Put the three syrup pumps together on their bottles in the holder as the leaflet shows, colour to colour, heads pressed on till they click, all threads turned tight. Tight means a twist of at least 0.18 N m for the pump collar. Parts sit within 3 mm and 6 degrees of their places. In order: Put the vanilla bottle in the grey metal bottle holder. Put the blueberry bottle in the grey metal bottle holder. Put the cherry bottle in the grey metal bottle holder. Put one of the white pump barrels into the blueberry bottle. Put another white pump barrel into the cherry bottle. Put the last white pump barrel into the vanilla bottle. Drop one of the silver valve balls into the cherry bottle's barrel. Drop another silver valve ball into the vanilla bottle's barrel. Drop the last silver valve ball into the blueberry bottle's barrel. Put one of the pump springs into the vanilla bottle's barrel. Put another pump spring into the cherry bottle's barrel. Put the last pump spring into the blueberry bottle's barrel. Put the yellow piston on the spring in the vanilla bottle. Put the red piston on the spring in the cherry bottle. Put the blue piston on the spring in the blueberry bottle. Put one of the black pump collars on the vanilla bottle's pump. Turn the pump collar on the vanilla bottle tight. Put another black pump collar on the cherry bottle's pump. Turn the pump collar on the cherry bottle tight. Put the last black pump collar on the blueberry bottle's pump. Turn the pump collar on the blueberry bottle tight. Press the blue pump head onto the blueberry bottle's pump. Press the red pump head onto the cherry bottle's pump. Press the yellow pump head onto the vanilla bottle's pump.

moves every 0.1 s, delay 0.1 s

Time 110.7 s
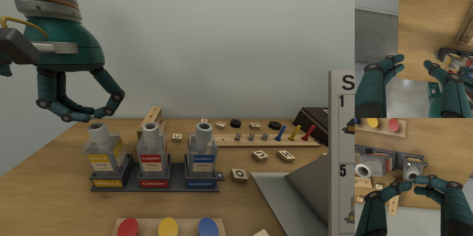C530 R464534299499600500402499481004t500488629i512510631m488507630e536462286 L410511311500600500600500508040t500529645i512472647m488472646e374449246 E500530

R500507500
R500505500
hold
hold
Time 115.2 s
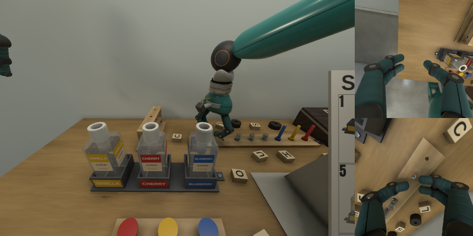C530 R534568331500600500438500578017t500482630i512516630m488516631e584477287 L410511311500600500600500508040t500529645i512472647m488472646e374449246 E500530

R500516499501500501500
R500514500501500501500
R500509500
R500504500
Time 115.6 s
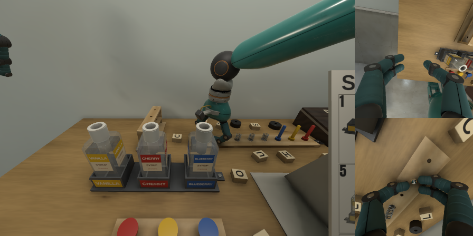C530 R534574331499600500438499578015t500483630i512516630m488516631e584481287 L410511311500600500600500508040t500529645i512472647m488472646e374449246 E500530

hold
hold
R500500500t500504500i500495500m500495500
R500499500
Rt500504500m500495500
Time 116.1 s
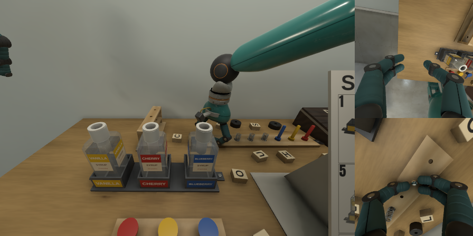C530 R534574331500600500438500578012t500485629i512514630m488514631e583481287 L410511311500600500600500508040t500529645i512472647m488472646e374449246 E500530

Rt500504500i500495500m500495500
Ri500495500m500495500
Rt500501500i500500501m500495500
Ri500499499m500500499
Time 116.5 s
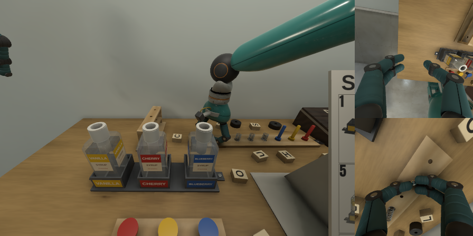C530 R534574331499600500438499578003t500488630i512510631m488508631e583481287 L410511311500600500600500508040t500529645i512472647m488472646e374449246 E500530

Rt500500499m500501499
Rt500502499i500497498m500500499
R500499500i500497499
R500494500
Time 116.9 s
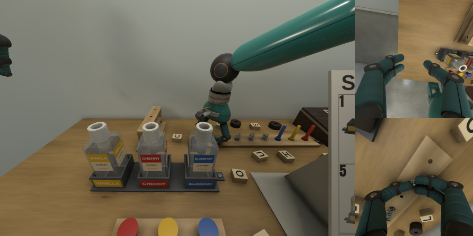C530 R534574331499600500438499578003t500488629i512510631m488507630e583481287 L410511311500600500600500508040t500529645i512472647m488472646e374449246 E500530

R499486499
R498477495e505482500
R495470489t500501500e507476500
R491463481
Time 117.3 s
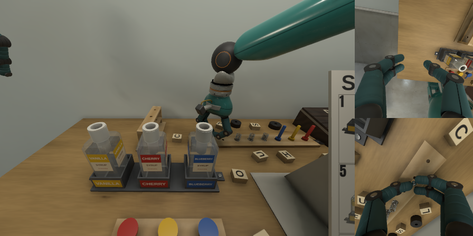C530 R533566330499600501438499578002t500489629i512510631m488507630e585477287 L410511311500600500600500508040t500529645i512472647m488472646e374449245 E500530

R488461473
R486459470
R486461468
R486461469e501472496
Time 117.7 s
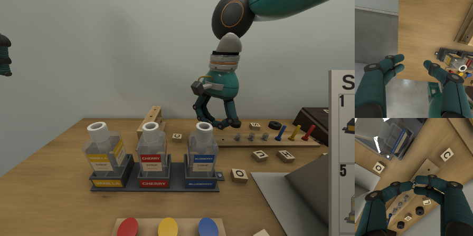C530 R527549318499600501438499578003t500489630i512510631m488507630e589465286 L410511311500600500600500508040t500529645i512472647m488472646e374449246 E500530

R485462469
R485465467
R486473467
R489489476
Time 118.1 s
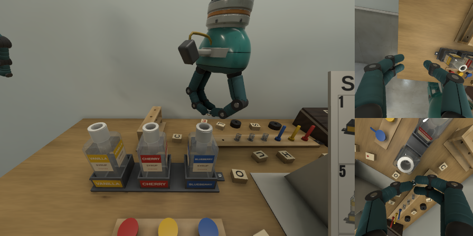C530 R520533304499600501438499578003t500489630i512510631m488507630e590454284 L410511311500600500600500508040t500529645i512472647m488472646e374449246 E500530

R492504485
R496507493
R499504499499500500500
hold
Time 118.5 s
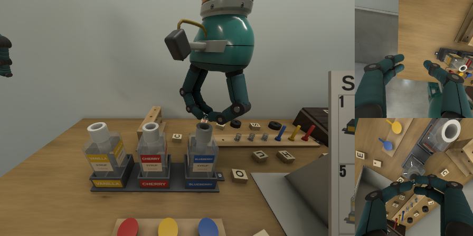C530 R518533298499600501438499578003t500489630i512510631m488507630e588452284 L410511311500600500600500508040t500529645i512472647m488472646e374449246 E500530

hold
R500500500
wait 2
R500503500
R499505499
R499506500
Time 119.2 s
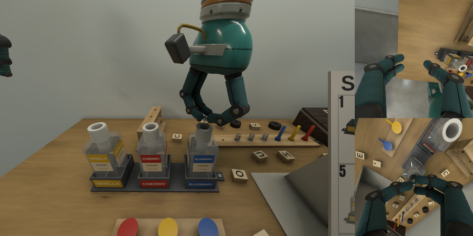C530 R518534298499600500438500578003t500489630i512510631m488507630e588453284 L410511311500600500600500508040t500529645i512472647m488472646e374449246 E500530

R500506500
R500505500
R500503500
hold
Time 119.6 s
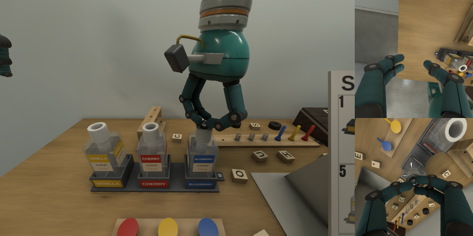C530 R517536298499600500438500578003t500489630i512510631m488507630e588454285 L410511311500600500600500508040t500529645i512472647m488472646e374449246 E500530

hold
hold
Rt500501500i500498499
Rt500501500i500499500
Rt500498500i500502500m500502500
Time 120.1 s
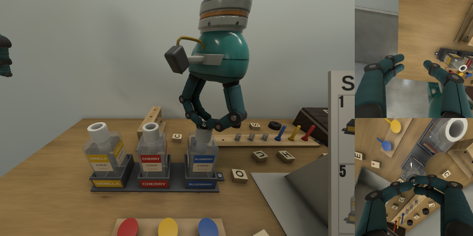C530 R517537298499600500438500578003t500489630i512510631m488507630e588455285 L410511311500600500600500508040t500529645i512472647m488472646e374449246 E500530

Rt500497500i500503500m500503500
Rt500495500i500505500m500505500
Rt500495500i500506500m500508501
hold
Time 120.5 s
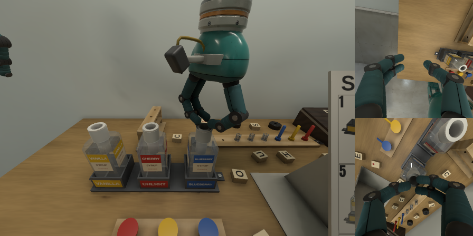C530 R517537298499600500438500578010t500485630i512513632m488510630e588455285 L410511311500600500600500508040t500529645i512472647m488472646e374449246 E500530

Ri500502499
hold
Rm500501500
Rm500501500
hold
R500497500
R500490500
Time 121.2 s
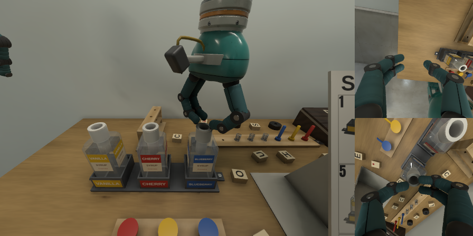C530 R517537298499600500438500578017t500482630i512516631m488516631e588455285 L410511311500600500600500508040t500529645i512472647m488472646e374449246 E500530

R500485500
R500482499
R500485499e500487497
R500492501e499492499
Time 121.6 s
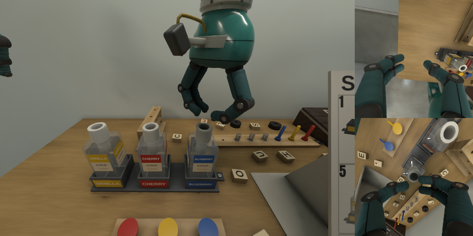C530 R517531298499600500438500578017t500482630i512516631m488516631e588452284 L410511311500600500600500508040t500529645i512472647m488472646e374449246 E500530

hold
hold
R500499500
hold
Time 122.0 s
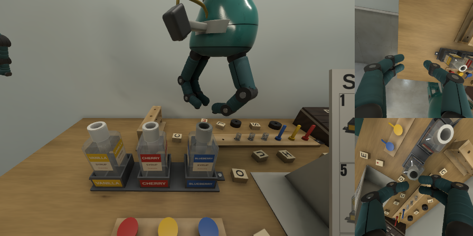C530 R517528298499600500438500578017t500482630i512516631m488516631e588449283 L410511311500600500600500508040t500529645i512472647m488472646e374449246 E500530

hold
Rt500498502i500502502m500502502
Rt500486511i500514511m500514511
Rt500465518i500535518m500535518
Rt500454514i500545514m500545514
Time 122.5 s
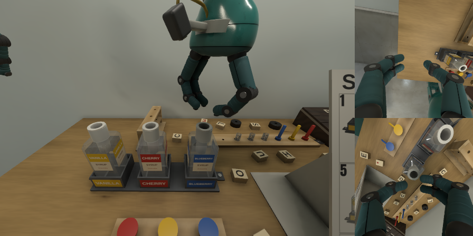C530 R517528298499600500438500578031t500475636i512523637m488523637e588449283 L410511311500600500600500508040t500529645i512472647m488472646e374449246 E500530

Rt500459506i500541506m500540506
Rt500474499
Rt500486498i500515498m500515498
Rt500494498
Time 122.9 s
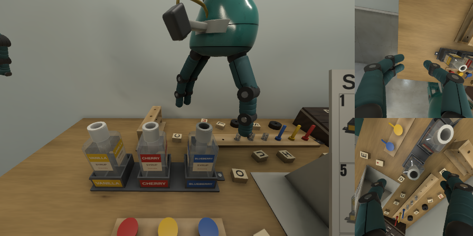C530 R517528298499600500438500578122t500429647i512568648m488568648e588449283 L410511311500600500600500508040t500529645i512472647m488472646e374449246 E500530

hold
R504502502t500508499i500492499m500491499
R511505506501501500500t500512500i500488500m500488500
R520510513501502500500t500512500i500489500m500489500
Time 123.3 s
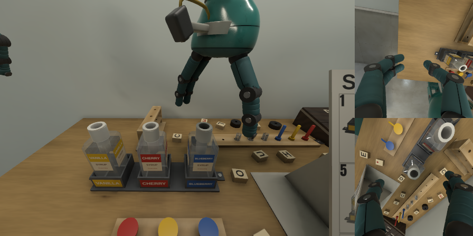C530 R519529299499600500438499579122t500430646i512569647m488568647e589449283 L410511311500600500600500508040t500529645i512472647m488472646e374449246 E500530

R530515519501503501500t500509500i500489500m500490500
R538520523501504501500t500507500i500489500m500489500
R541521525501505500500t500505500i500489500m500489500
R542521526501505500500t500505499i500489499m500490499e523510489
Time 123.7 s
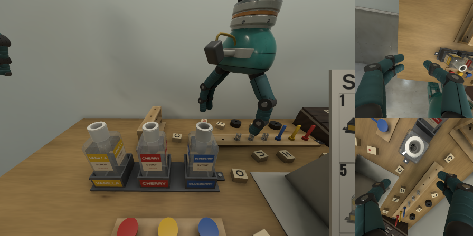C530 R533536307499600502442498582096t500442646i512555647m488555647e598454280 L410511311500600500600500508040t500529645i512472647m488472646e374449246 E500530

R542522527502505501500t500506500i500489500m500489500e521509488
R542522527502505501500t500507500i500489500m500489500e519511489
R542522526502505501500t500508500i500488500m500488500e516512491
R542523525501505500500t500509500i500488500m500488500
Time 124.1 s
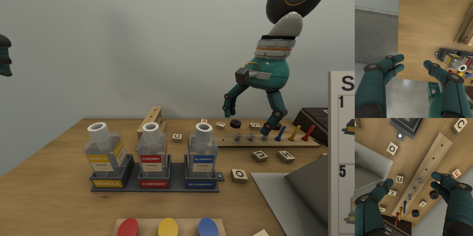C530 R552546319498600504449496586077t500449646i512542647m488543647e607459275 L410511311500600500600500508040t500529645i512472647m488472646e374449245 E500530

R540522525502505500500t500509500i500488500m500488500
R531523520502504500500t500509500i500488500m500488500
R518523511501503500500t500509500i500488500m500488500
R507517505t500511500i500489500m500489500
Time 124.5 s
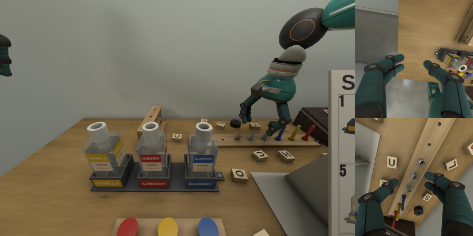C530 R567556328498600505455494589053t500459646i512529647m488529647e612465273 L410511311500600500600500508040t500529645i512472647m488472646e374449246 E500530

R502509502t500512500i500495500m500494500
Rt500512500i500496500m500496500
Rt500510500i500499500m500499500
Rt500505498i500494498m500494498
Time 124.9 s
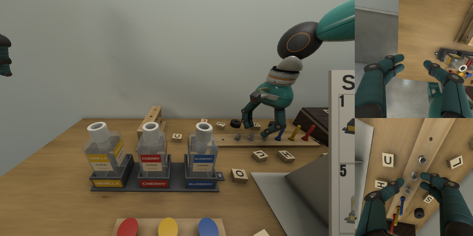C530 R568560329498600506455494589031t500472646i512521647m488521647e612468273 L410511311500600500600500508040t500529645i512472647m488472646e374449246 E500530

Rt500504500i500499500m500499500
Rt500506498i500496499m500496499
R500504500t500502501i500501501m500501501
R502511500500500501500t500504499i500497499m500497499
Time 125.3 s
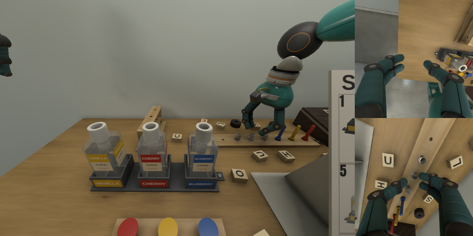C530 R568560329498600506455494589022t500479645i512518646m488518646e612468273 L410511311500600500600500508040t500529645i512472647m488472646e374449246 E500530

R502515501t500500501i500502501m500502501
R501515501
R500512500
R500507500i500501500m500501500
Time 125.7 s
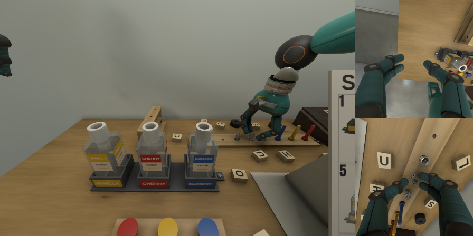C530 R569566329497600506455494589022t500480645i512519647m488519647e611471274 L410511311500600500600500508040t500529645i512472647m488472646e374449246 E500530

hold
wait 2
Rt500505500i500495500m500495500
hold
Rt500505500i500495500m500495500
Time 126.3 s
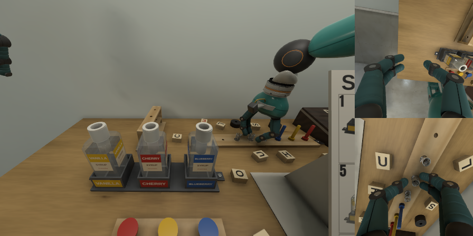C530 R569567329497600506455493589021t500480646i512519647m488519647e611472274 L410511311500600500600500508040t500529645i512472647m488472646e374449246 E500530

Rt500505500i500495500m500495500
Rt500505500i500495500m500495500
Rt500505500i500495500m500495500
Rt500500499i500494500m500499500
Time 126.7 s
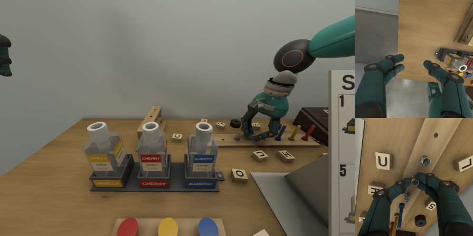C530 R569567329497600506455493589010t500486646i512513647m488513647e611472274 L410511311500600500600500508040t500529645i512472647m488472646e374449246 E500530

Ri500494500
Rt500503499i500499500m500496499
Rt500508498i500499499m500494498
R500497500
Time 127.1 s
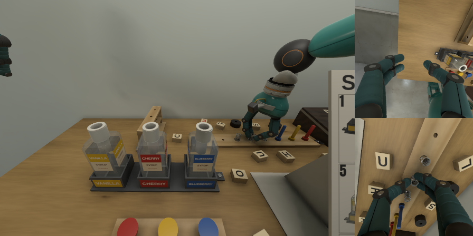C530 R569567329497600506455493589008t500486646i512508647m488513647e611472274 L410511311500600500600500508040t500529645i512472647m488472646e374449246 E500530

R500491500t500506498i500498498e501491499
R496482498500499500500
R488474495500498500500
R475472492500496500500m500494498
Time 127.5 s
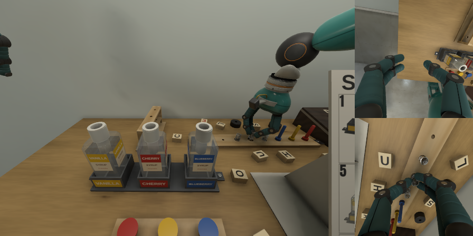C530 R568563329497600506455493589006t500488646i512509646m488513648e611469274 L410511311500600500600500508040t500529645i512472647m488472646e374449246 E500530

R463475488500495500500
R454478486500495500500
R452479485500495500500e479487513
R452479485499495500500
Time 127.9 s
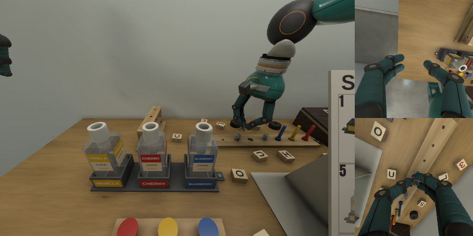C530 R553552324496600506449493586006t500488646i512509646m488513648e608464276 L410511311500600500600500508040t500529645i512472647m488472646e374449246 E500530

R452479485499495500500m500493497
R453479485500495500500
R453479484500495500500t500506498
R453479485500495500500e468488511
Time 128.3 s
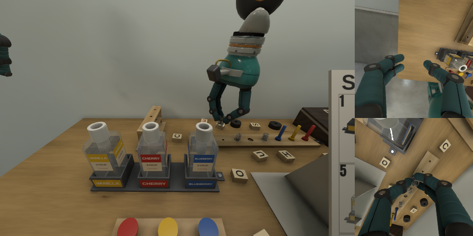C530 R532542318496600506442493581006t500488646i512509646m488513647e597459282 L410511311500600500600500508040t500529645i512472647m488472646e374449246 E500530

R452479485500495500500e465487510
R452479485500495500500e464489509
R453480485499495500500i500497499e464491508
R452480485500495501500e462491506
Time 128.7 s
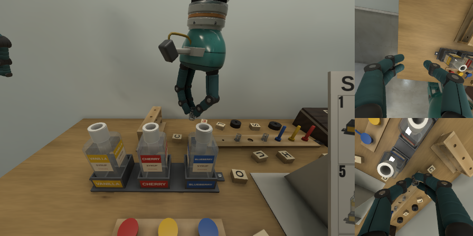C530 R511533311496600506436493577006t500488646i512509646m488513647e582454286 L410511311500600500600500508040t500529645i512472647m488472646e374449246 E500530

R452482485500495501500e460492504
R451485484500495500500
R450489484500495500500
R450492485500495500500
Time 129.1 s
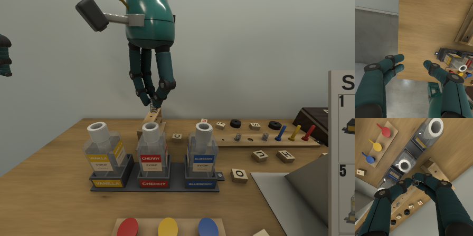C530 R489525305495600505431493572006t500488646i512509646m488513647e563451288 L410511311500600500600500508040t500529645i512472647m488472646e374449246 E500530

R451495485500496500500
R460500487500496501500e462502494
R473508492500497501500
R487511496
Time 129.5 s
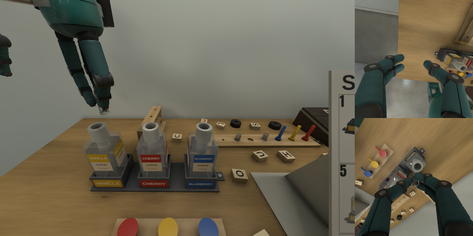C530 R468523298495600504426494567006t500488646i512509646m488513647e544451287 L410511311500600500600500508040t500529645i512472647m488472646e374449246 E500530

R496507499
R499502501
hold
hold
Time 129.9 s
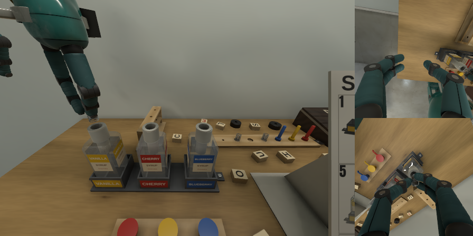C530 R465526297495600504425493566006t500488646i512509646m488513647e540453286 L410511311500600500600500508040t500529645i512472647m488472646e374449246 E500530

hold
R500506500
R500511499
R500513499
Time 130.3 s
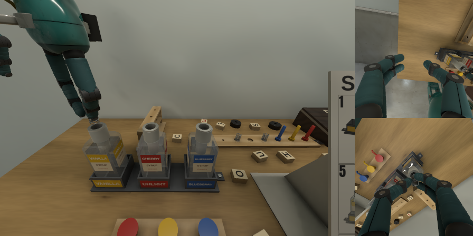C530 R464528297495600504425493566006t500488646i512509646m488513647e540454286 L410511311500600500600500508040t500529645i512472647m488472646e374449246 E500530

R500511500
R500507500
R500503500
hold
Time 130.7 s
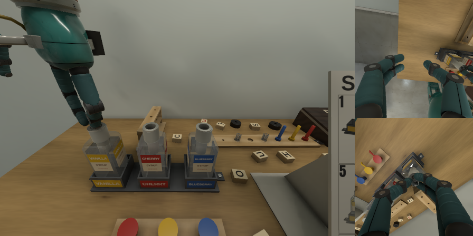C530 R464532297495600504425493566006t500488646i512509646m488513647e540457287 L410511311500600500600500508040t500529645i512472647m488472646e374449246 E500530

hold
hold
Rt500503499i500499500m500496499
Rt500500501i500499500m500499500
Rt500498500i500502500m500502500
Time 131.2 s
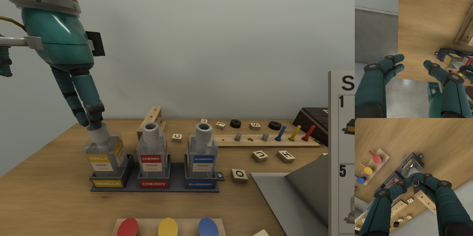C530 R464532297495600504425493566006t500488646i512509646m488513647e540457287 L410511311500600500600500508040t500529645i512472647m488472646e374449246 E500530

Rt500497500i500503500m500503500
Rt500496499i500505500m500504500
Rt500493499i500509500m500507499
Rm500505499
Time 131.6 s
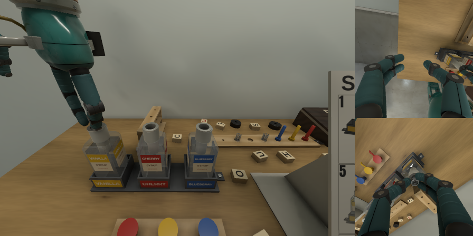C530 R464532297495600504425493566012t500485646i512511646m488516648e540457287 L410511311500600500600500508040t500529645i512472647m488472646e374449246 E500530

Rm500503499
Rt500499500
hold
Ri500501500
Rm500499500
R501496500
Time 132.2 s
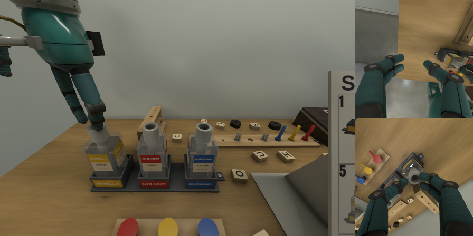C530 R464532297495600504425493566023t500479645i512519646m488520646e540457287 L410511311500600500600500508040t500529645i512472647m488472646e374449246 E500530

R502488501
R511485504
R526489509e525489504
R539496514500501500500
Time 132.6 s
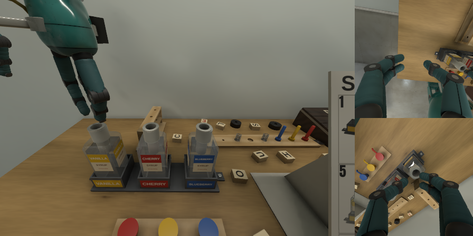C530 R468527298495600504425493566023t500480645i512519646m488519646e543455287 L410511311500600500600500508040t500529645i512472647m488472646e374449246 E500530

R546503516
R548508517500501499500
R548509517500502499500
R548510517e541502498
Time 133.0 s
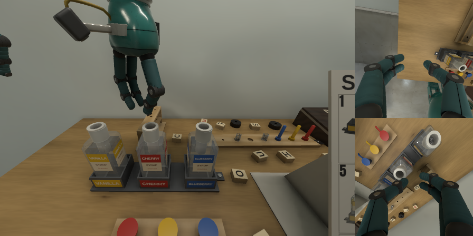C530 R488529305495600505426493567023t500480645i512519646m488519646e560453289 L410511311500600500600500508040t500529645i512472647m488472646e374449246 E500530

R547512517500501500500e539502496
R546514517500501500500e538505495
R546516516e536508494
R546517516500502500500e534509492
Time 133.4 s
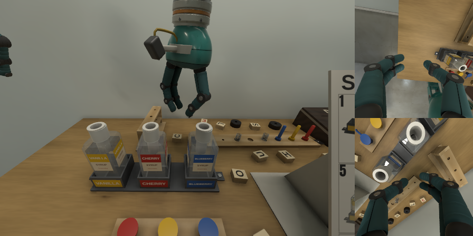C530 R509534313495600505428493569023t500480645i512519646m488519646e578455287 L410511311500600500600500508040t500529645i512472647m488472646e374449246 E500530

R546518517e531509491
R545520517500501499500
R545520516500502499500
R544519516
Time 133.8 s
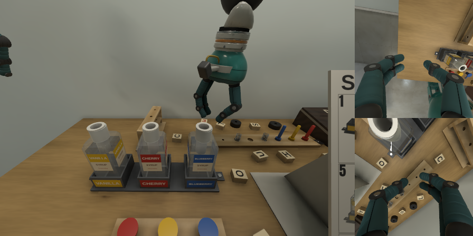C530 R530543320496600504429494570023t500480645i512519646m488519646e593459284 L410511311500600500600500508040t500529645i512472647m488472646e374449246 E500530

R545519516500501500500
R544520516500501500500e520508490
R541521515501502500500
R532522512
